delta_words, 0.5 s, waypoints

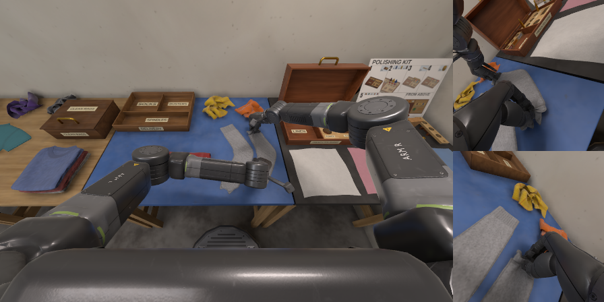R 142 599 556, 0 100 0, -47 0 88, 0, tips 15 38 125, 20 52 126, 4 51 125, -13 48 122, -28 49 109. L 149 597 283, 0 100 0, -47 0 -88, 0, tips 14 -38 125, 18 -52 126, 4 -51 126, -13 -47 122, -27 -49 110. Base. Head 0 54. Camera 622, 0 82 57, 100 0 0

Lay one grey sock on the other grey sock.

R left 35 up 81 tipaway 0t502524490i499487495m501494498r500501500l500501500 L left 35 up 80 tipleft 1t504476490i501515494m500507497r500500500l500500500 B500500500
